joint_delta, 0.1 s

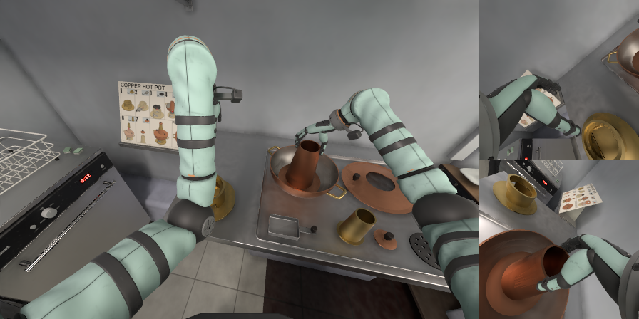R joints 60 45 -19 73 110 -104 -2, 598 -243 1035, 0 0 -100, 52 85 0, 67, tips 17 -1 105, 19 80 105, 4 79 105. L joints 73 -16 15 95 45 -161 72, 549 68 1152, 0 0 -100, -100 0 0, 76, tips 13 5 105, 20 -84 106, 5 -83 105. Torso joints 272. Base. Head 0 37. Camera 131 -2 1406, 74 0 -67, 0 -100 0

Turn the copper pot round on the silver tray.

R541477497406589418371485t493542493i500477500m501480497 Lt500500500i500501500m500500500 B500500500 E499500
